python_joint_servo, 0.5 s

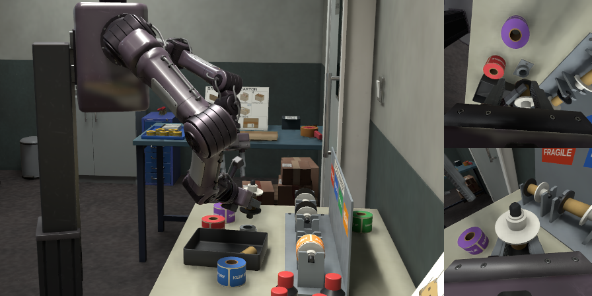R joints 40 44 -110 102 37 -21 -124, 434 -23 100, 70 56 -44, 58 -81 -9, 31. L joints 75 45 -100 110 -56 -8 60, 404 72 164, 0 -34 -94, 100 -1 1, 48. Torso joints 920. Base. Camera -69 -1638 614, 24 95 -20, 97 -25 0
right.servo_j([0.701, 0.761, -1.913, 1.778, 0.639, -0.359, -2.156])
right.gripper.move(0.031)
left.servo_j([1.316, 0.778, -1.743, 1.920, -0.977, -0.131, 1.043])
left.gripper.move(0.048)
torso.move(0.920)
base.move(0.000, 0.000, 0.000)

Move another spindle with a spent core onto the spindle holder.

right.servo_j([0.699, 0.705, -1.936, 1.710, 0.627, -0.345, -2.233])
right.gripper.move(0.025)
